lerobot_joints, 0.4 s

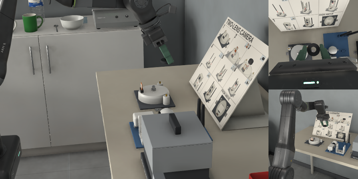R joints -14 34 63 -6 57 14, 709 79 199, 44 2 -90, 5 -100 0, 43. Torso joints 322. Camera 493 -1344 698, 6 92 -39, 100 -8 -3
{"j1.pos": -14.4, "j2.pos": 34.0, "j3.pos": 63.0, "j4.pos": -6.2, "j5.pos": 57.5, "j6.pos": 13.7, "grip.pos": 39, "t1.pos": 322.2}

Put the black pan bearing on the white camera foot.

{"j1.pos": -22.4, "j2.pos": 35.2, "j3.pos": 70.8, "j4.pos": -11.0, "j5.pos": 49.7, "j6.pos": 24.7, "grip.pos": 30, "t1.pos": 322.1}
